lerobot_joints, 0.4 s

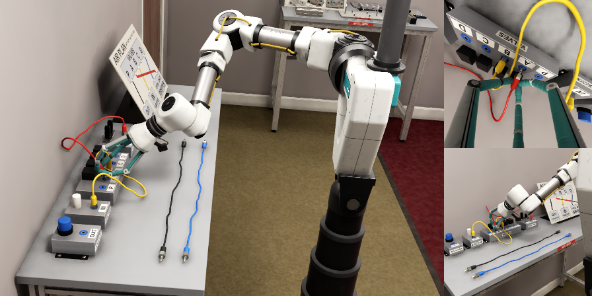R joints 93 32 -124 112 24 -62 19, 696 -51 83, 73 5 -68, -4 100 3, 8, tips 0 -19 199, 5 4 198, -4 4 198. Torso joints 389. Base. Camera 284 1252 894, 5 -88 -47, -99 -9 7
{"j1.pos": 93.1, "j2.pos": 31.5, "j3.pos": -123.7, "j4.pos": 111.6, "j5.pos": 23.6, "j6.pos": -62.4, "j7.pos": 19.4, "grip.pos": 4, "thumb_x.pos": 0.0, "thumb_y.pos": -19.2, "thumb_z.pos": 198.6, "index_x.pos": 5.1, "index_y.pos": 3.6, "index_z.pos": 198.4, "middle_x.pos": -3.7, "middle_y.pos": 3.7, "middle_z.pos": 198.1, "t1.pos": 389.4, "forward.pos": 0.0, "left.pos": 0.0, "turn_left.pos": 0.0}

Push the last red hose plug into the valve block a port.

{"j1.pos": 86.4, "j2.pos": 32.6, "j3.pos": -125.2, "j4.pos": 112.3, "j5.pos": 3.2, "j6.pos": -69.3, "j7.pos": 28.3, "grip.pos": 2, "thumb_x.pos": 0.0, "thumb_y.pos": -7.2, "thumb_z.pos": 195.6, "index_x.pos": -8.1, "index_y.pos": -4.5, "index_z.pos": 192.8, "middle_x.pos": 8.3, "middle_y.pos": -4.8, "middle_z.pos": 192.5, "t1.pos": 389.5, "forward.pos": 0.2, "left.pos": 0.0, "turn_left.pos": 0.0}
